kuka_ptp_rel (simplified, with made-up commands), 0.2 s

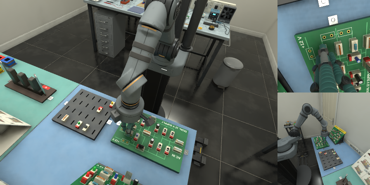R joints -36 40 31 112 -11 42 45, 532 69 851, 0 0 -100, -87 -50 0, 19. Torso joints 710. Base. Camera 843 193 1466, -65 -20 -73, -39 92 9

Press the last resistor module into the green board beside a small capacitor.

PTP_REL {A1 -0.14, A2 0.16, A3 0.54, A4 0.24, A5 0.25, A6 -0.93, A7 0.23}
GRIP(0.2)
